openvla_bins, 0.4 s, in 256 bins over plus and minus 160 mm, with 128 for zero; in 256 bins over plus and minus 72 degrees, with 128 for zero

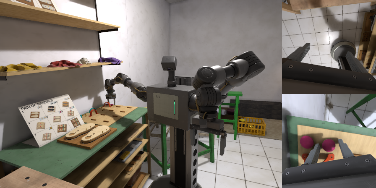R -338 114 2030, 6 93 37, 100 -3 -7, 56. L 266 214 712, 5 97 22, -72 -12 68, 110. Base. Camera 568, -5 -97 -22

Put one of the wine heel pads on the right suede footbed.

128 129 128 128 128 128 65 128 128 128 128 128 128 255 128 128 128
